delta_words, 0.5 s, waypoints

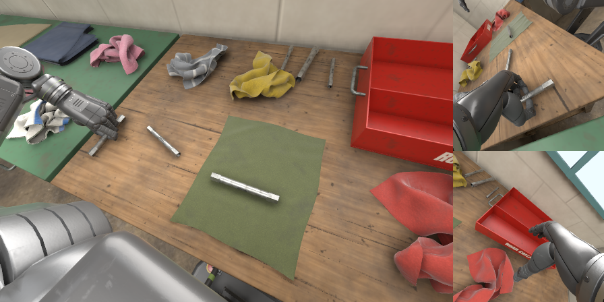R 366 189 118, 0 100 0, 40 0 92, 96, tips 15 -12 123, 21 106 124, 4 106 125, -13 107 122, -28 104 102. L -381 398 309, 0 100 0, -93 0 36, 3, tips 18 -33 106, 19 -59 107, 6 -44 67, -10 -40 59, -21 -39 53. Base. Head 30 47. Camera 1193, -10 85 52, 99 12 0

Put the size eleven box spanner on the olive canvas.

R right 0 L up 10 close 3t501494497i501506498m500499496r499498498l500499498
